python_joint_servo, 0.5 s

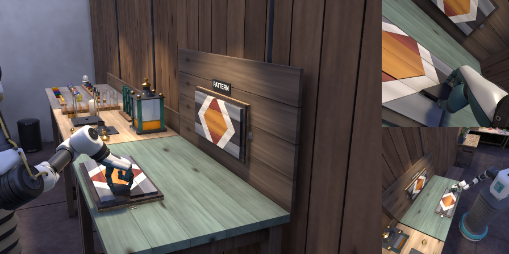R joints -22 33 121 -4 -76 64, 328 -411 62, 2 -2 -100, 71 -71 3, 29, tips 14 16 124, 14 75 125, 7 45 62, -10 43 56, -22 42 51. Torso joints 460. Base. Camera -728 -1103 622, 89 36 -27, 37 -93 -1
arm.servo_j([-0.387, 0.575, 2.111, -0.072, -1.332, 1.118])
arm.gripper.move(0.029)
arm.move_thumb(0.014, 0.016, 0.124)
arm.move_index(0.014, 0.075, 0.125)
arm.move_middle(0.007, 0.045, 0.062)
arm.move_ring(-0.010, 0.043, 0.056)
arm.move_little(-0.022, 0.042, 0.051)
torso.move(0.460)
base.move(0.000, 0.000, 0.000)

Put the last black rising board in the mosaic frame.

arm.servo_j([-0.396, 0.557, 2.090, -0.088, -1.297, 1.130])
arm.gripper.move(0.014)
arm.move_thumb(0.016, 0.039, 0.120)
arm.move_index(0.017, 0.053, 0.120)
